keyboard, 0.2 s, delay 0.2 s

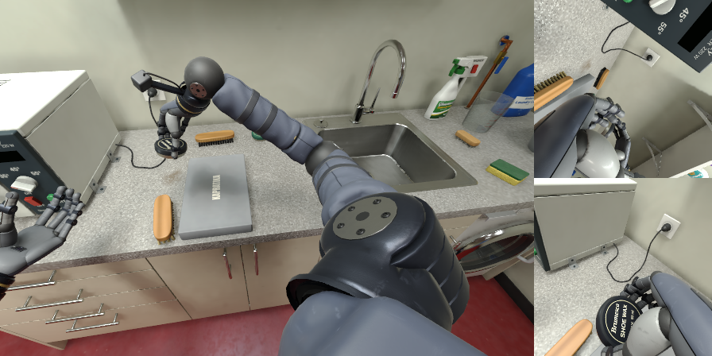R -245 341 475, -30 93 -21, -57 1 82, 73, tips 15 4 125, 21 91 126, 4 93 125, -12 88 122, -27 90 109. L -430 330 293, 34 -70 62, 0 -66 -75, 84, tips 16 3 124, 21 -96 125, 3 -97 125, -13 -97 122, -28 -97 106. Camera 566, 0 69 72, 100 0 0

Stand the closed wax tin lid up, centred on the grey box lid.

R> d17 f24 w7 i2 e7 l3 x15 L> a4 r2 s7 q1 j1
